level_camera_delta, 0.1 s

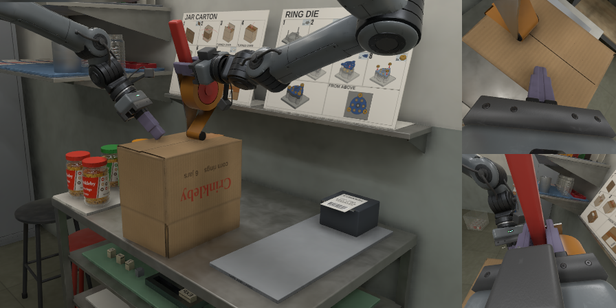R -118 80 1152, -73 -1 68, 64 -33 69, 26. L -188 256 1151, 66 74 -16, -23 0 -97, 0. Base. Camera 525, 0 26 97, 100 -1 0

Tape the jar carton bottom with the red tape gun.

R477512474503500495474 L499508499500500501500 B500500500
